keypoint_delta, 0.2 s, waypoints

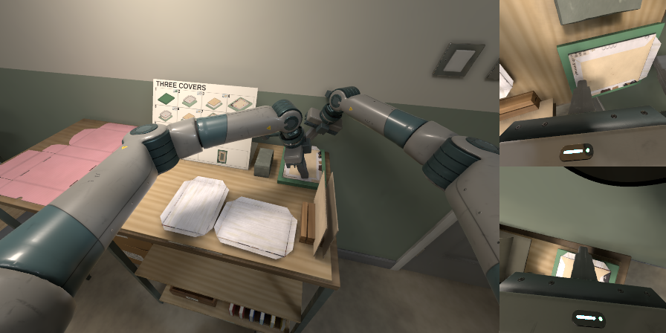R 233 484 717, -25 88 39, 94 32 -12, 0. L 193 486 514, 38 92 10, 24 -21 95, 0. Base. Camera 535, 0 66 75, 100 0 0

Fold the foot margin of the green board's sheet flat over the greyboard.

R495492482501499500501499500 L500503500500500500500500500 B500500500
